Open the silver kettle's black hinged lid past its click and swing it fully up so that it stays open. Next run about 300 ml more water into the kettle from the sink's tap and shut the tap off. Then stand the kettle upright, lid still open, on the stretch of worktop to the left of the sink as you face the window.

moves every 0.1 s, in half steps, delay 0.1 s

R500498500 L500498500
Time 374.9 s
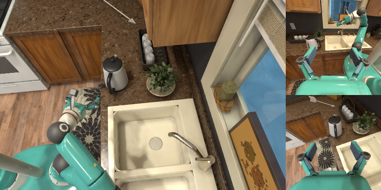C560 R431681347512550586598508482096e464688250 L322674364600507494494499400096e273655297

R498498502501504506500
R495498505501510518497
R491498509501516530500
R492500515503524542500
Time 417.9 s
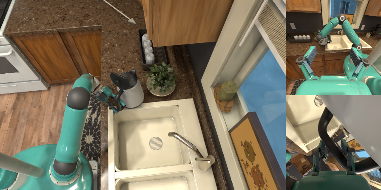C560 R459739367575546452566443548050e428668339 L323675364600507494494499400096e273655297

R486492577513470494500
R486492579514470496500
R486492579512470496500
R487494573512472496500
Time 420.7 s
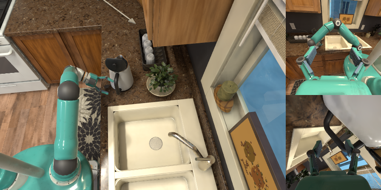C560 R440741401586550488544442569069e413675351 L322674364600507494494499400096e273655297

R478452501
R488466500
R496482499
hold
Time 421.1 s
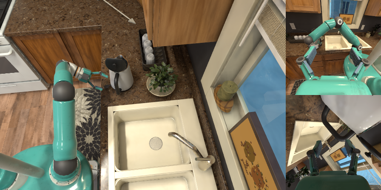C560 R434732401586550488544442569069e410672349 L322674364600507494494499400096e273655297

R500498500
hold
hold
hold
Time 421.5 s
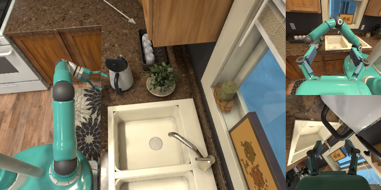C560 R434731402586550487544442569069e410672348 L322674364600507494494499400096e273655297

hold
hold
hold
hold
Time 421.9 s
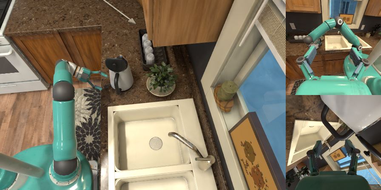C560 R434731402586550487544442569069e410672348 L322674364600507494494499400096e273655297

hold
hold
hold
hold
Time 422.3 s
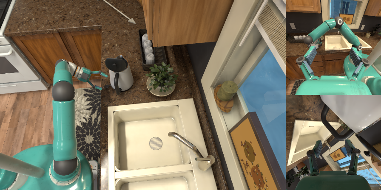C560 R434731402586550487544442569069e410672348 L322674364600507494494499400096e273655297

hold
hold
hold
hold
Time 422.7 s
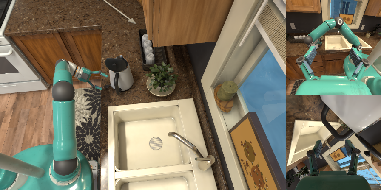C560 R434731402586550487544442569069e410672348 L322674364600507494494499400096e273655297

done
